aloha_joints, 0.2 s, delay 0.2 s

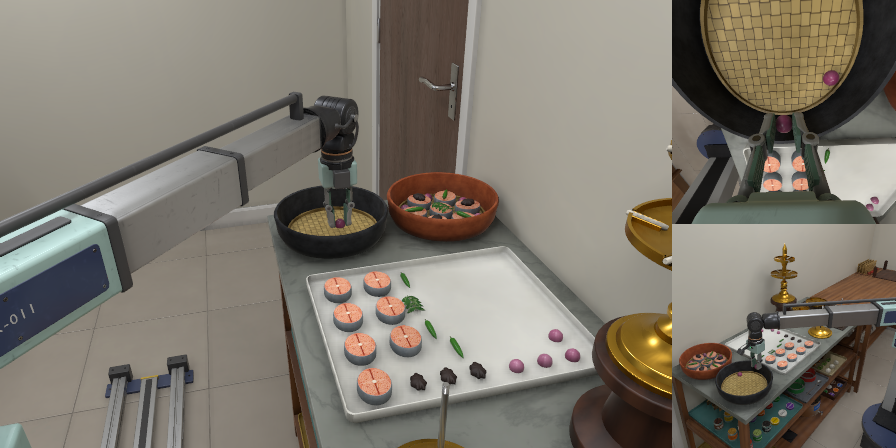R joints 43 89 211 202 0 -89 -43, 692 -592 87, 0 0 -100, 0 -100 0, 22. Torso joints 613. Base. Camera -326 -384 647, 86 -17 -48, -21 -98 -3
[0.744, 1.561, 0.211, 0.202, -0.003, -1.558, -0.749, 0.23, 0.613, 0.000, 0.000, 0.000]

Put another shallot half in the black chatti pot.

[0.745, 1.501, 0.212, 0.203, -0.003, -1.499, -0.750, 0.20, 0.613, 0.000, 0.000, 0.000]
